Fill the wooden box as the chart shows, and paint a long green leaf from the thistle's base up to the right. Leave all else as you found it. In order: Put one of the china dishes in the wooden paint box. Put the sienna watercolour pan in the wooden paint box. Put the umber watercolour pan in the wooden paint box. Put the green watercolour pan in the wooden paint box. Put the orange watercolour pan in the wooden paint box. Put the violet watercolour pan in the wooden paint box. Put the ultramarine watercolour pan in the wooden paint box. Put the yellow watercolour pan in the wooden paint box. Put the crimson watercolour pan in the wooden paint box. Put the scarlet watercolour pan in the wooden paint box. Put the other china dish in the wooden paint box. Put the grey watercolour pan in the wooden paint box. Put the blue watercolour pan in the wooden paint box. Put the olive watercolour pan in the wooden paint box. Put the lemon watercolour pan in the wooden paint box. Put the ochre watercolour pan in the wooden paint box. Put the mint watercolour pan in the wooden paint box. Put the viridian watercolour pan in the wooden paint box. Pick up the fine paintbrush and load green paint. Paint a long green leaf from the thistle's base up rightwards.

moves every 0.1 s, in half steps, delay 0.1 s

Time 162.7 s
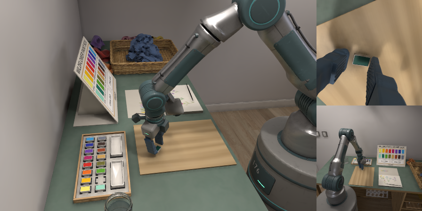C533 R509656426512597522547475585034e567524412

R510518510
R506518505
R503512500
hold
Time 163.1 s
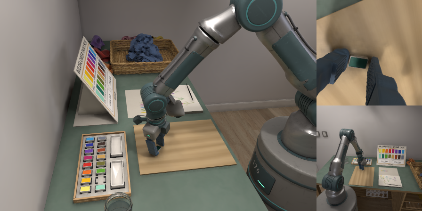C533 R510660427512597522547475585034e566525413

hold
R502500499500500500491
hold
hold
hold
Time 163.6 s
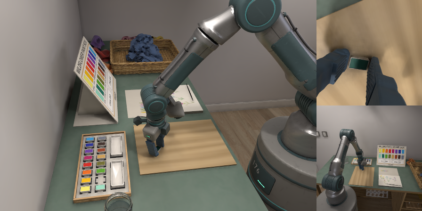C533 R510660427512597521547475585034e565526413

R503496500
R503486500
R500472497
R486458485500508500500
